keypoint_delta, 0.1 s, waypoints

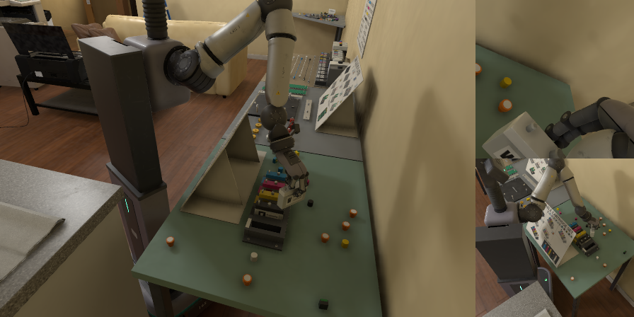R 162 502 603, 0 100 0, 54 0 -84, 17, tips 13 22 105, 20 51 106, 5 52 105, -8 36 47. Base. Camera 1465, 1 56 83, 100 -2 0

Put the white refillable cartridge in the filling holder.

R482496490512500488486500507t502520493i497486495m499493497r500499501 B500500500
